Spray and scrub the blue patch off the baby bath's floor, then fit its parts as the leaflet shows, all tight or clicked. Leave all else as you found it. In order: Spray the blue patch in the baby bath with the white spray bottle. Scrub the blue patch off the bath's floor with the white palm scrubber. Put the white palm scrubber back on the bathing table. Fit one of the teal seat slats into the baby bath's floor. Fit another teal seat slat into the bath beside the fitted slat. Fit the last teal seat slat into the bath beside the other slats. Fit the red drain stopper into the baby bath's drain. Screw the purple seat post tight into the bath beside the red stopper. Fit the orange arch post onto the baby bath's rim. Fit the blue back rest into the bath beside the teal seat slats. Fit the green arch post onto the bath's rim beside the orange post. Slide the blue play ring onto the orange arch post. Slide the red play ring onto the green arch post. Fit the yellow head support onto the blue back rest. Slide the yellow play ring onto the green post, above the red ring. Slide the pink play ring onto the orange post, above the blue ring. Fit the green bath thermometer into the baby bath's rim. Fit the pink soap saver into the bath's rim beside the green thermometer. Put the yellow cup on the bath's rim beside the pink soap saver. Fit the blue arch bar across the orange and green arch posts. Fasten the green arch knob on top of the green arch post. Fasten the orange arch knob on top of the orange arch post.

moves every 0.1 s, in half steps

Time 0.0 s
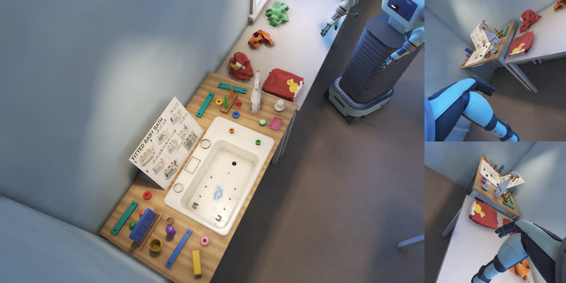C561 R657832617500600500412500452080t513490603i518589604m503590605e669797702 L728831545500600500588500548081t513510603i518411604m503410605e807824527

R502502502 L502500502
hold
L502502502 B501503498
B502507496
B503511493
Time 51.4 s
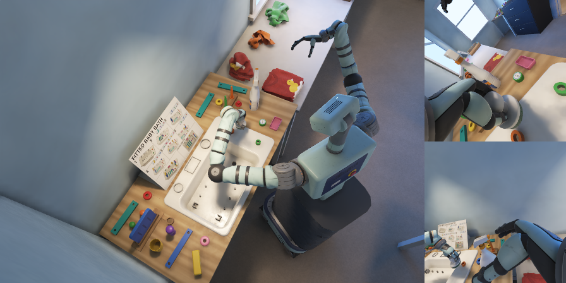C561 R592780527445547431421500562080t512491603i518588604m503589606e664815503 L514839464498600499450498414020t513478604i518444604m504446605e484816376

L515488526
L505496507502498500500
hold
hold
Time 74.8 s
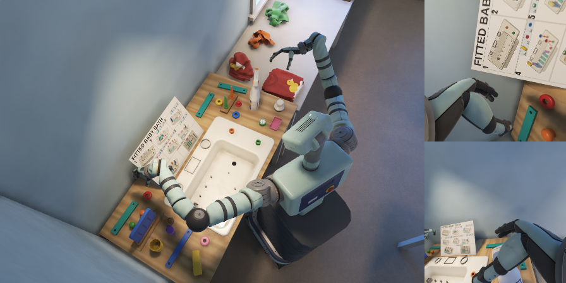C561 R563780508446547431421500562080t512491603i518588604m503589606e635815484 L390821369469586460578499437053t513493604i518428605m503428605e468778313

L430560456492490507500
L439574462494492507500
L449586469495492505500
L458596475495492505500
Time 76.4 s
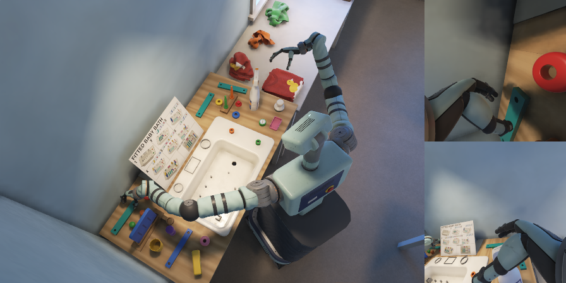C561 R563780508446548431421500561080t512491603i518588604m503589606e635815485 L365862353469579447586500449053t513493604i518428605m503428605e457799328

L506500501
hold
L504500501
hold
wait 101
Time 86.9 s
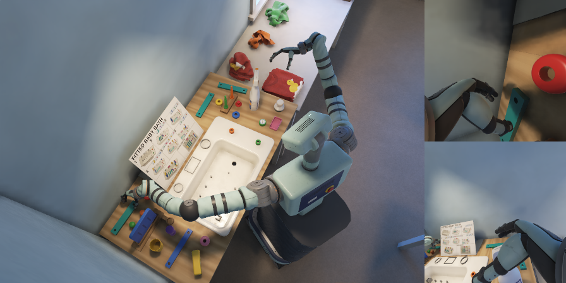C561 R563780508446548431421500561080t512491603i518588604m503589606e635815485 L366862354469579447586500449053t513493604i518428605m503428605e457799328

L502520498
L504540499500498502500t500496500i500503500m500503500
L504542499t500494500i500506500m500505500
L502534498m500505500
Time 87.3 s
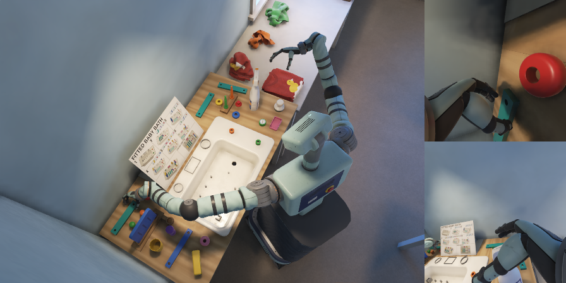C561 R563780508446548431421500561080t512491603i518588604m503589606e635815485 L366868354469579447587500450050t513492604i518429605m503430605e457803329

L502520498t500495500i500505500m500505500
Lt500496500i500505500m500505500
L504500499t500496500i500505500m500505500
Lt499496500i500504500m500505500
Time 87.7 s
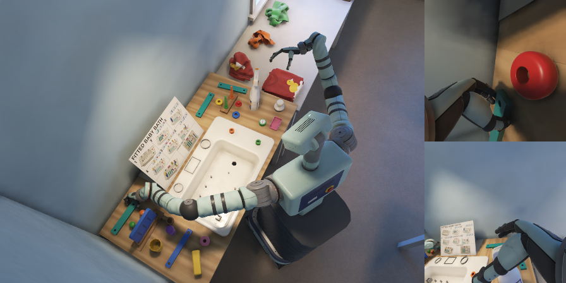C561 R563779508446548431421500561080t512491603i518588604m503589606e635815485 L366871354469579447587500450036t513486604i517437605m503437605e456804330

Li500504500m500505500
Lt500501500i500504500m500505500
Lt501494499m500502499
Lt502479495i500511497m500505498
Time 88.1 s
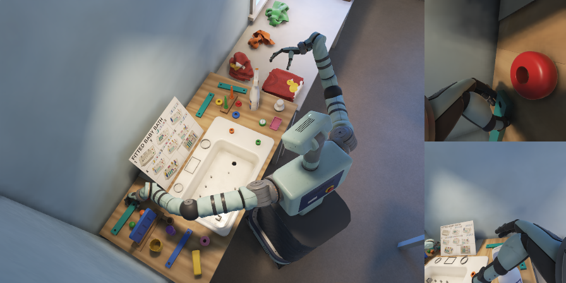C561 R563780508446548431421500561080t512491603i518588604m503589606e635815485 L366871354469579447587500450033t513486604i517440605m503440605e456804330

Lt503466489i500517495m500508497
Lt503466487i499520493m501510496
Lt503466487i499523492m501512496
hold
hold
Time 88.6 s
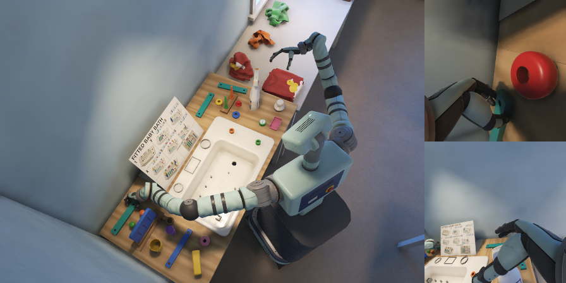C561 R563780508446547431421500561080t512491603i518588604m503589606e635815485 L366871354469579447587500450029t513482604i518440605m503441605e457804330

hold
hold
L502486498
L502470498
L502460498
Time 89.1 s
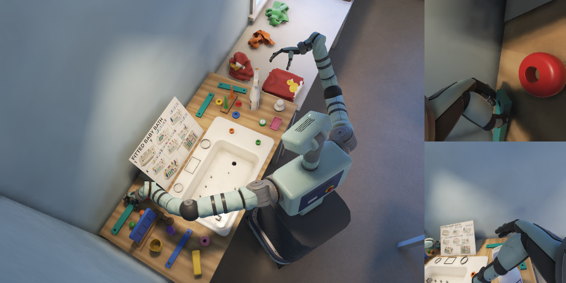C561 R563780508446548431421500561080t512491603i518588604m503589606e635815485 L366868354469579447587500450029t513482604i518440605m504441605e457802329

L504458499
L504460501
L502466498
L502482498
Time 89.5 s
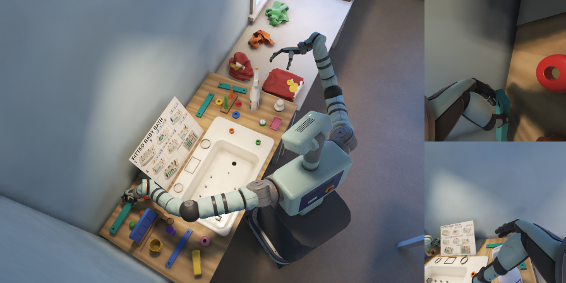C561 R563780508446548431421500561080t512491603i518588604m503589606e635815485 L366859354469579447587500450029t513482604i518440605m504441605e458798327

L502494498
hold
hold
L504500499500500502500
hold
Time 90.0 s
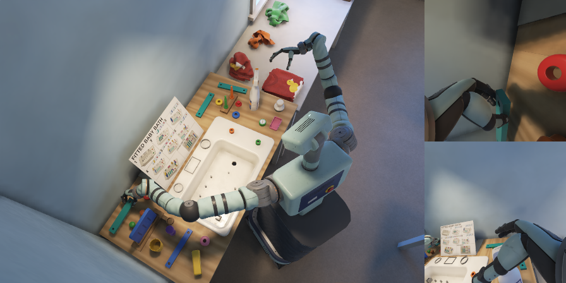C561 R563780508446548431421500561080t512491603i518588604m503589606e635815485 L366859354469579447587500450029t513482604i518440605m504441605e458798327

L502498498
hold
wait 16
Lt505467487
hold
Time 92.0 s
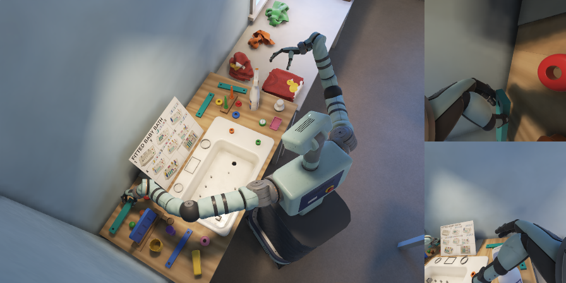C561 R563780508446548431421500561080t512491603i518588604m503589606e635815485 L366859354469579447587501450029t513482604i518440605m504441605e458798327

hold
L514476509
L526450520
L536430530
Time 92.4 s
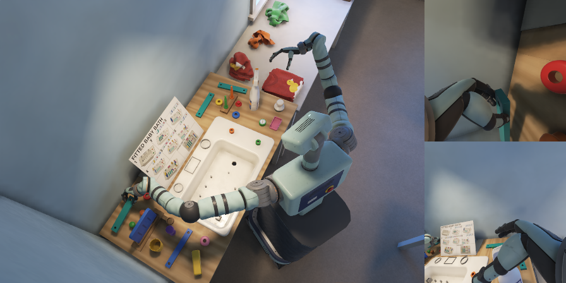C561 R563780508446548431421500561080t512491603i518588604m503589606e635815485 L369853356468578447587501450029t515482604i518440605m504441605e459794325

L544416534
L545410536
L545410538
L547412539
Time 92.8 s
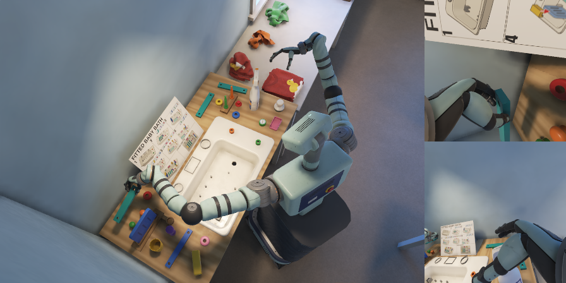C561 R563780508446547431421500561080t512491603i518588604m503589606e635815485 L377836363468578447587501450029t515482604i518440605m504441605e461786321

L550416541
L559426549t502467487m500511496
L566440557
L572460565
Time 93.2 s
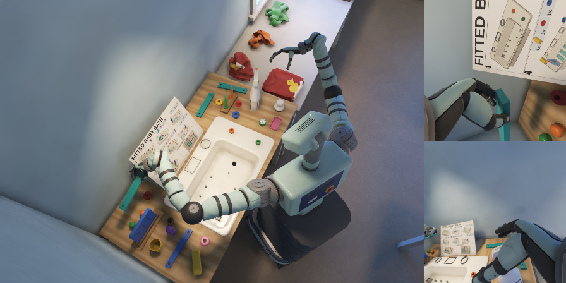C561 R563780508446548431421500561080t512491603i518588604m503589606e635815485 L390818375468579447587501450029t514482604i518440605m503441605e462783322

L579476570
L581492571
L581508571e484508546
L579522568
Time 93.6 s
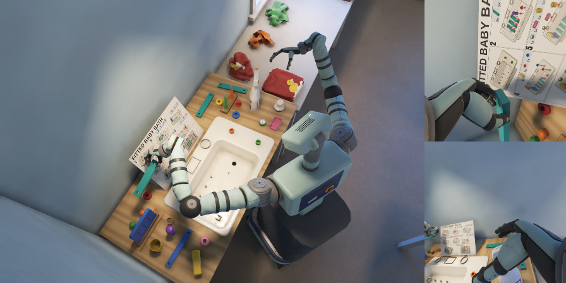C561 R563780508446548431421500561080t512491603i518588604m503589606e635815485 L407815390468578447587501450029t514482604i518440605m503441605e459785329

L578532568
L574544565
L571554560
L567562557
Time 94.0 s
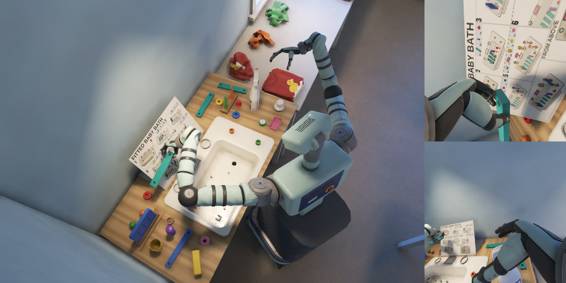C561 R563780508446547431421500561080t512491603i518588604m503589606e635815485 L424824405468578447587501450029t514482604i518440605m503441605e456789341

L560564552
L550554541
L539540529
L521520515t501467487
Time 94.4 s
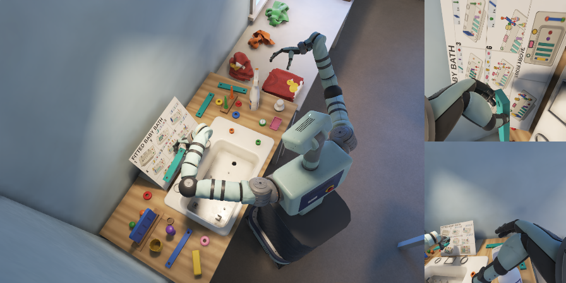C561 R563780509446547431421500561080t512491603i518588604m503589606e635815485 L435836414468578446587501450029t514482604i518440605m503441605e455794352

hold
hold
hold
L500502498
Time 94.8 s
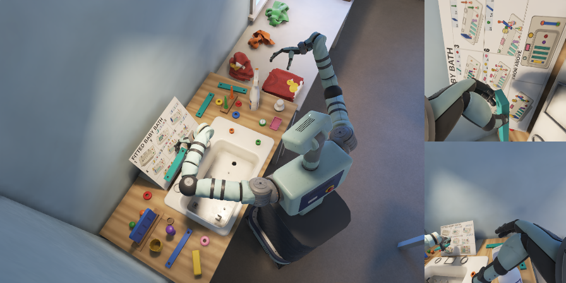C561 R564780508446547431421500561080t512491603i518588604m503589606e635815485 L435837415469579447587501450029t512482604i518440605m503441605e455794353

hold
B500499500
B500490500
B499475500
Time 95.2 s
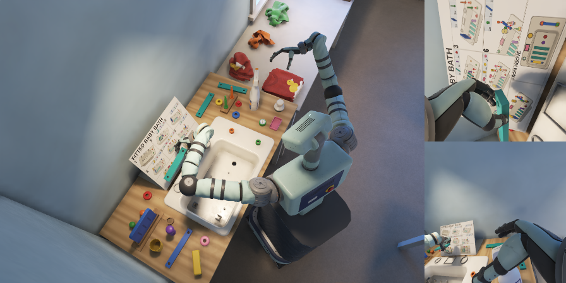C561 R564779508446548431421500562080t512491603i518588604m503589606e637815485 L435837415469579447587501450029t512482604i518440605m503441605e457795354

B499461500
B499452499
B499447499
Lt505467487 B499449499
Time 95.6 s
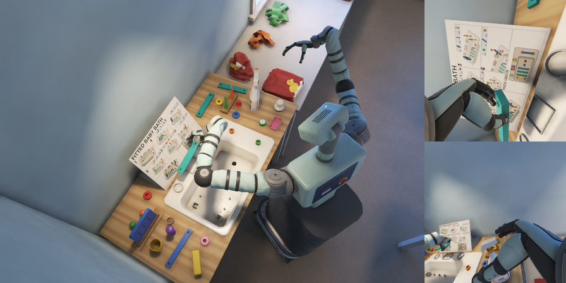C561 R581780518446547431421500562080t512491603i518588604m503589606e654815495 L452837425468578447586501450029t512482604i518440605m503441605e474795365

B499457500
B499469500
B500485500
hold
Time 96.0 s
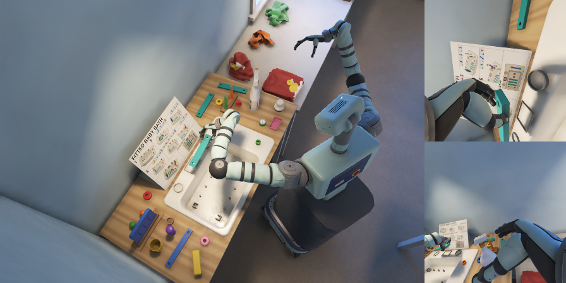C561 R596780527445547431421499562080t512491603i518588604m503589606e666815503 L468836434468578446586501450029t513482604i518440605m503441605e486795372

hold
hold
hold
hold
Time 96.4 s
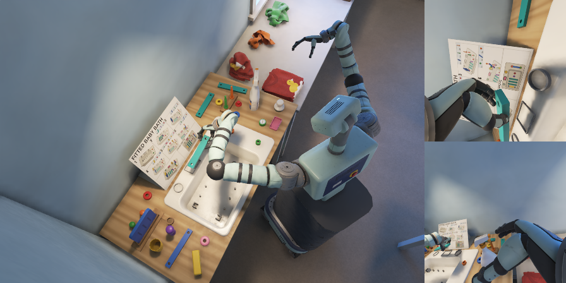C561 R594780526446548431421500562080t512491603i518588604m503589606e666815503 L465837433469579447586500450029t513482604i518440605m503441605e486795372

hold
hold
hold
hold
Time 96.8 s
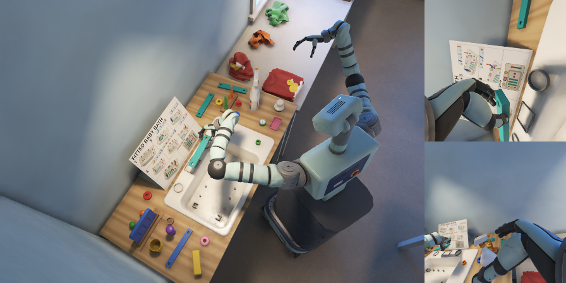C561 R595780527446547431421500562080t512491603i518588604m503589606e666815503 L466837434468579447586501450029t513482604i518440605m503441605e486795372

hold
hold
hold
hold
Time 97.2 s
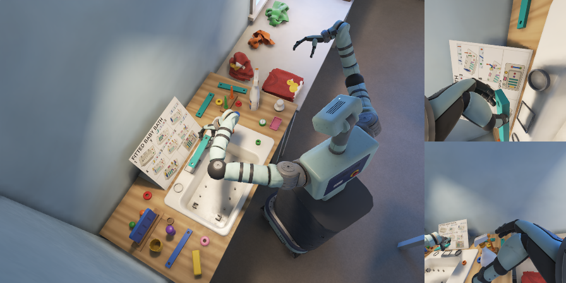C561 R595780527446547431421500562080t512491603i518588604m503589606e666815503 L466837434468579447586501450029t513482604i518440605m503441605e486795372

hold
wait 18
L508514481
L516532463
L523544448500498500500
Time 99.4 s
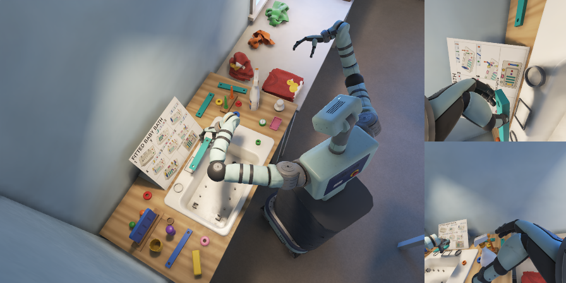C561 R595780527446547431421500562080t512491603i518588604m503589606e666815503 L467839431468578447586501450029t513482604i518440605m503441605e486795368

L526552438
L528558434
L529560433
L529558433500498498500
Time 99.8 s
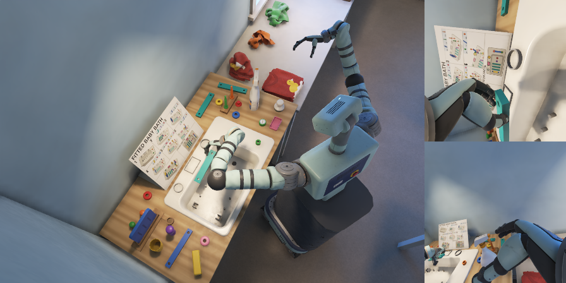C561 R595780527446547431421500562080t512491603i518588604m503589606e666815503 L473853416468579447587501450029t513482604i518440605m503441605e486796359

L529558433
L528558434498498500500
L529560433498496500500
L528558434
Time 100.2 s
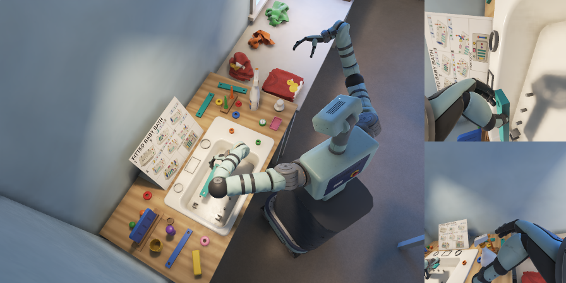C561 R595780527446547431421500562080t512491603i518588604m503589606e666815503 L480866401470579446588500452029t513482604i518440605m503441605e487798351

L526554438
L522544447
L516532463
L509518479
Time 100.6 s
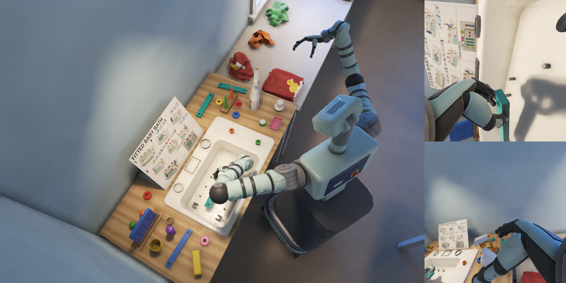C561 R595779526446547431421500562080t512491603i518588604m503589606e666815503 L484875389470579446588500452029t513482604i518440605m503441605e488801346

hold
hold
L502500500
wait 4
L500502498
hold
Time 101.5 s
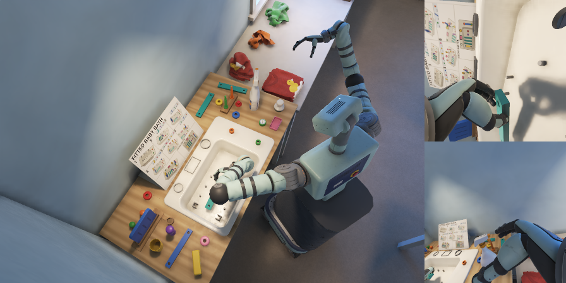C561 R594780527446547431421500562080t512491603i518588604m503589606e666815503 L484876389470579446588500452029t513482604i518440605m503441605e488801346

L500502498
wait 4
L502506498
L502512498
L500514498
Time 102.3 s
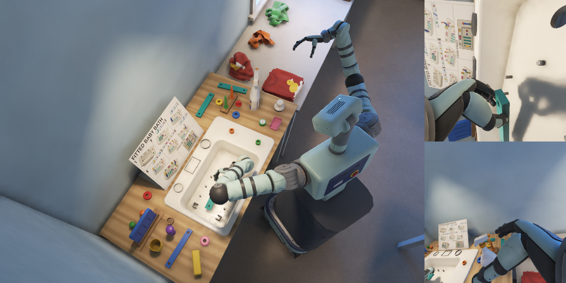C561 R595780527446547431421500562080t512491603i518588604m503589606e666815503 L484877389470579446588500452029t513482604i518440605m503441605e488802346

L500512500
L502510500
L502512498
L500512498
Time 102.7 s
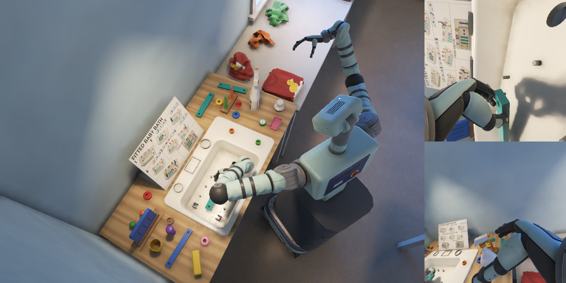C561 R594780527446547431421500562080t512491603i518588604m503589606e666815503 L484880389471579446588500452029t513482604i518440605m503441605e487804347

L500512498
L502512498
L502512498
L500512500
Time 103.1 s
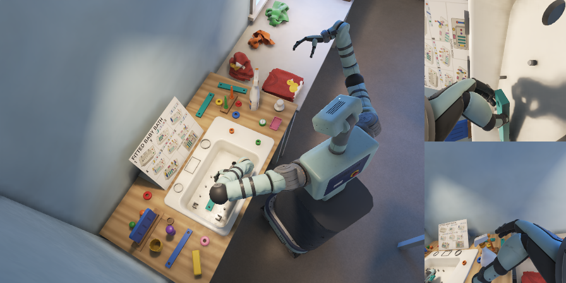C561 R594780527446547431421500562080t512491603i518588604m503589606e666815503 L484882389471579446588500452029t513482604i518440605m503441605e487806348

L502512500
L502512498
L502512498
L502512498
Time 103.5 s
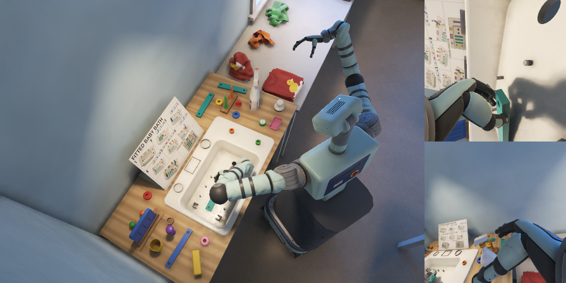C561 R595780527446547431421500562080t512491603i518588604m503589606e666815503 L484885389470579446588500452029t513482604i518440605m503441605e487807348

L500512498
L500512498
L502512498
L502512498
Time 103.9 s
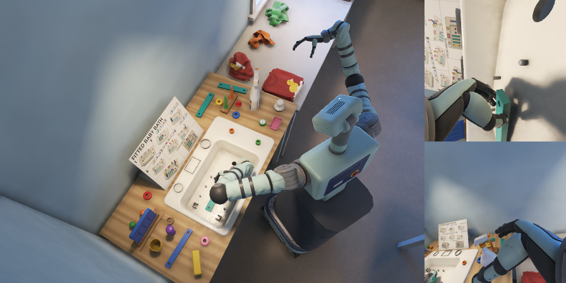C561 R595780527446547431421500562080t512491603i518588604m503589606e666815503 L484888389470579446588500452029t513482604i518440605m503441605e487809349

L500512500
L500512500
L502512498
L502512498
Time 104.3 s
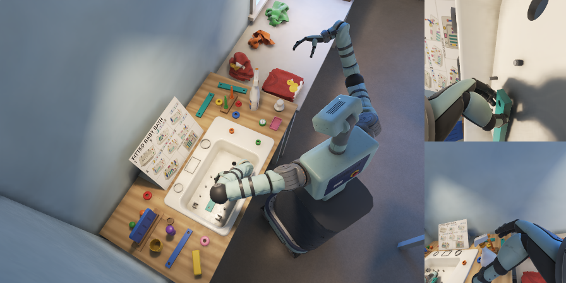C561 R595780527446547431421500562080t512491603i518588604m503589606e666815503 L484890389470578446588500452029t513482604i518440605m503441605e487811350

L500512498
L500512498
L502510498
hold
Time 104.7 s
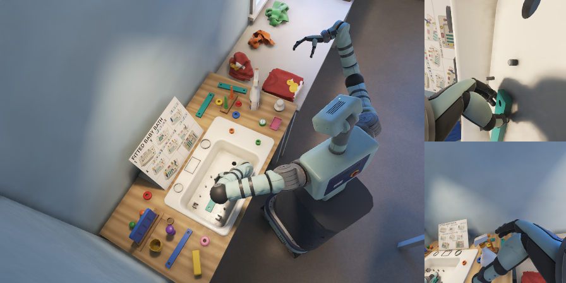C561 R595780527446547431421500562080t512491603i518588604m503589606e666815503 L484892389470578445588500452029t514482604i518440605m503441605e487813350

hold
hold
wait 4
Le506516481
Le514536462
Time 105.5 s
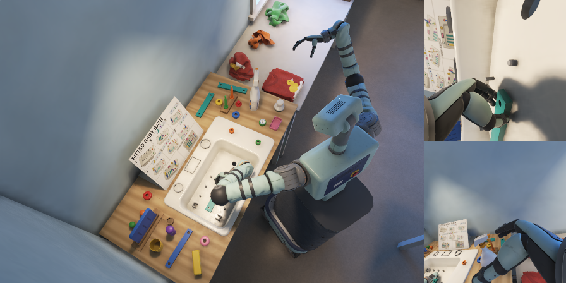C561 R595780527446547431421500562080t512491603i518588604m503589606e666815503 L484892389470578445588500452029t514482604i518440605m503441605e488814348

Le517540459
Le521546459
L500504500502500500500e525552458
Le531556460
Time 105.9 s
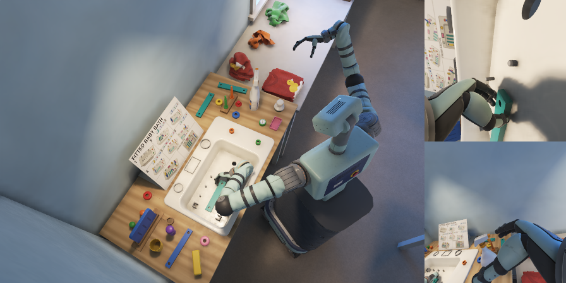C561 R595780527446547431421500562080t512491603i518588604m503589606e666815503 L484892389470579446588500452029t514482604i518440605m503441605e492825339

Le537560459
Le545566461
Li499524491m502511497e553572464
L502502498e558574469
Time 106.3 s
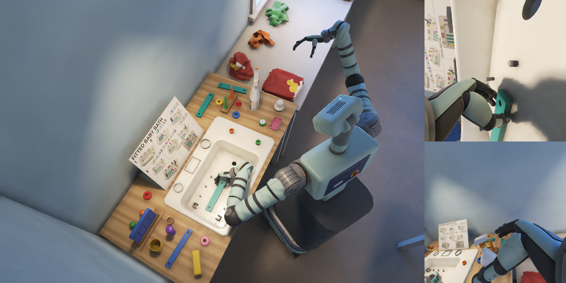C561 R595780527446547431421500562080t512491603i518588604m503589606e666815503 L484892389470579446588500452029t514482604i518440605m503441605e502839331

L503502497e554564479
L501504496e531534490
hold
hold
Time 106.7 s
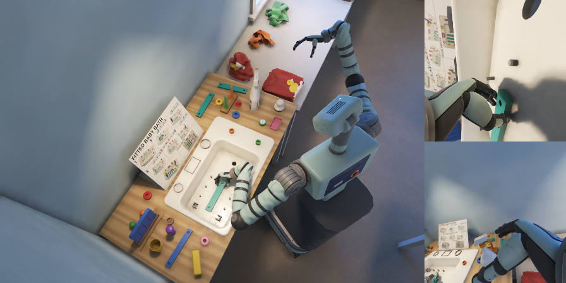C561 R595780527446547431421500562080t512491603i518588604m503589606e666815503 L484892389470579446588501452029t514482604i518440605m504441605e510848327

hold
L500502498
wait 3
Lt502470489i498522492m500510497
Lt501486497i499510498m500504499
Lt500501500i501500500m501500500
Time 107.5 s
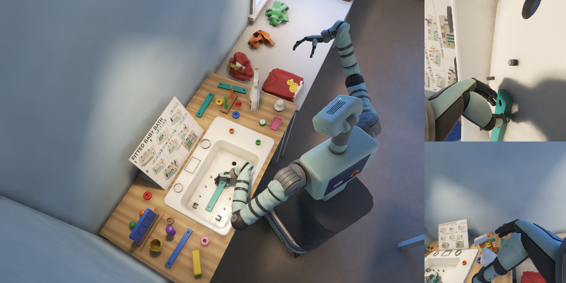C561 R595780527446547431421500562080t512491603i518588604m503589606e666815503 L484892389470579446588501452029t514482604i517440605m504441605e510848327

Lt500501500i501499500m501499500
L500504500498500498500t500501500i500498500m500498500
Lt500501500i500498500m500497501
L500502498500500500500t500503500i500496500m500495501
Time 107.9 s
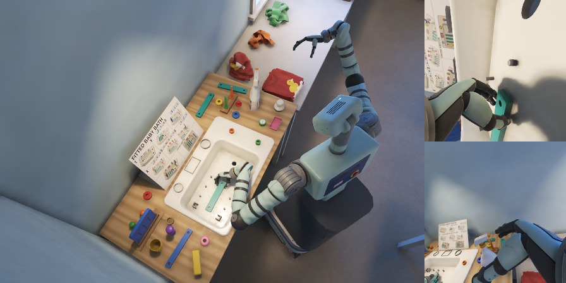C561 R595780527446547431421500562080t512491603i518588604m503589606e666815503 L484892389471578445588499452034t514485605i518437605m504440605e509848328

L500498498t499509499i500491500m500488500
L500476498t499508500i500493500
L497452495t499505500i499497500m500495500
L479438485t499501500
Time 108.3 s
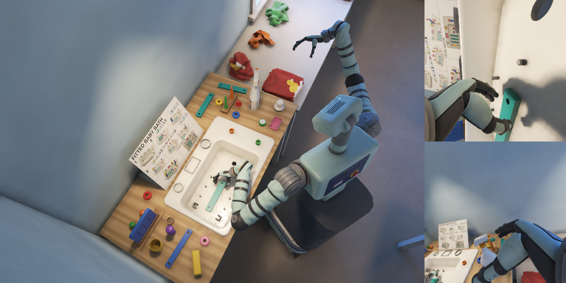C561 R594780527446547431421500562080t512491603i518588604m503589606e666815503 L484887388471579446588500452051t513492604i518430605m504429605e510847327

L459432473t500499500e477442475
L445436462t500499500
L435440458
L435444458
